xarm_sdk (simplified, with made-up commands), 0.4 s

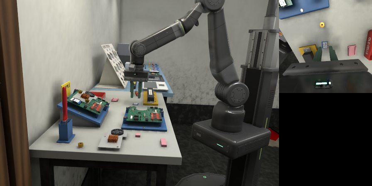R 443 -248 45, 0 0 -100, 77 -64 0, 24. Camera 988 629 309, -53 -82 -24, -84 53 4
arm.set_servo_cartesian([443.0, -248.2, 44.6, -179.9, 0.1, 49.9])
arm.set_gripper_position(185)

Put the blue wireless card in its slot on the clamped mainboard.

arm.set_servo_cartesian([443.1, -247.3, 42.8, -180.0, 0.2, 49.9])
